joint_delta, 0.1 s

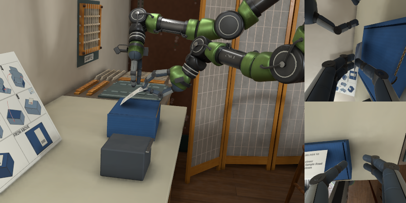R joints 10 41 54 -141 102 -97, 690 -263 940, 0 -2 -100, 6 -100 2, 37, tips 0 -27 145, 12 26 147, -12 27 147. L joints -46 21 75 -23 -76 51, 624 -146 947, 94 4 -34, -34 -1 -94, 0, tips 0 6 146, 12 -8 146, -12 -7 147. Torso joints 688. Base. Camera 446 1099 1209, 12 -96 -24, -99 -14 6

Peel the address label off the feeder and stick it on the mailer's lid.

R499499502501499501500t500500500i500500500m500500500 L511507488539482476500t500495498i500503499m500505498 B500500500
